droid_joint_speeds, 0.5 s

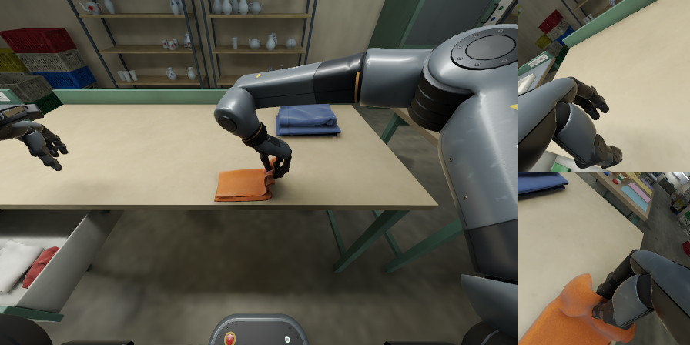R joints 112 36 -101 83 -81 104 -32, 515 -45 872, 3 3 -100, 7 -100 -3, 4, tips 16 32 124, 24 52 125, 6 54 126, -13 50 121. L joints 126 123 -120 96 -101 66 -147, 489 549 935, 0 0 -100, -82 -58 -1, 54, tips 17 -11 124, 27 -82 125, 6 -82 125, -16 -82 121. Torso joints 481. Base. Head 0 45. Camera 131 0 1238, 71 0 -71, 0 -100 0

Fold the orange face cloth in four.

[0.25, -0.36, -0.25, -0.28, 0.28, -0.02, -0.05, 1.00, 0.000, 0.000, 0.000, 0.000, 0.000, 0.000, 0.000, 0.000, 0.000, 0.000, 0.000, 0.000, 0.00, 0.00, 0.00, 0.00, 0.00, 0.00, 0.00, 0.43, 0.000, 0.000, 0.000, 0.000, 0.000, 0.000, 0.000, 0.000, 0.000, 0.000, 0.000, 0.000, -0.001, 0.000, 0.000, 0.000, 0.00, 0.00]
